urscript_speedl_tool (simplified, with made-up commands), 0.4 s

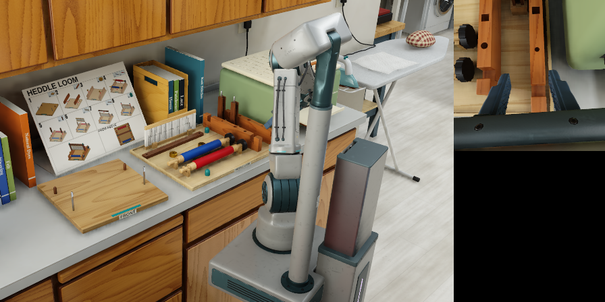R 210 918 1940, -47 79 41, 67 2 74, 47. Base. Camera 1017, 2 47 88, 100 -5 0

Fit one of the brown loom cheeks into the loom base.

speedl(in_tool([-0.008, 0.022, 0.006, -0.06, -0.04, 0.04]), a=5)
rq_move(149)
set_base([0.000, 0.000, 0.000])
